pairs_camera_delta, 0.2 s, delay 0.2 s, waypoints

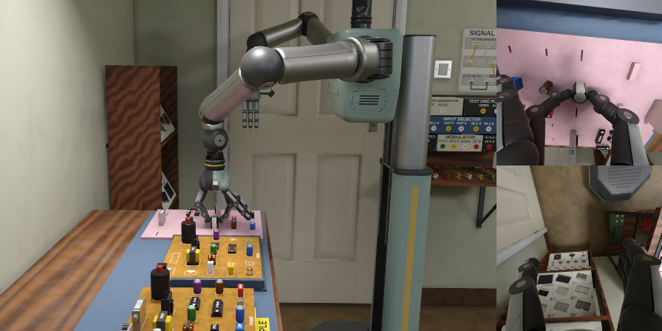R 9 -175 1999, -1 98 19, 0 19 -98, 126, tips 0 -75 145, 23 74 147, 0 74 147, -23 74 147. L -99 153 1468, -1 98 19, -100 -1 -1, 23, tips 0 22 145, 23 -99 132, 0 -18 146, -23 -101 130. Base. Camera 1237, 1 -98 -19

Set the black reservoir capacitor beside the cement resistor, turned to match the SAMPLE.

R: position x=+0 y=+0 z=+0 rotation rx=+0.0 ry=+0.0 rz=+0.1 | L: position x=+0 y=-3 z=-1 grip=-18 thumb thumb_x=+0 thumb_y=-15 thumb_z=-5 index index_x=+0 index_y=+8 index_z=+7 middle middle_x=+0 middle_y=+21 middle_z=-8 ring ring_x=+0 ring_y=+9 ring_z=+8 | base forward=+0 left=+0 turn_left=+0.0
